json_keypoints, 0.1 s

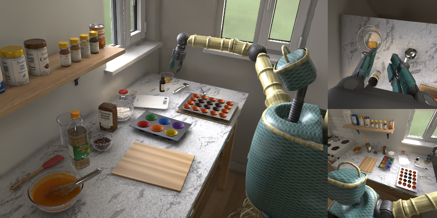R 830 -651 133, 24 -10 -96, -95 16 -26, 40. Base. Camera 165 1272 913, 31 -82 -48, -93 -38 4
{"arm": {"points": [800.6, -638.2, 249.2, 858.2, -655.4, 141.0, 801.0, -645.6, 125.7]}, "base": [0.0, 0.0, 0.000]}

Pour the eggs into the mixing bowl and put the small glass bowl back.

{"arm": {"points": [811.0, -665.9, 230.3, 864.6, -682.2, 120.0, 808.4, -665.9, 106.7]}}
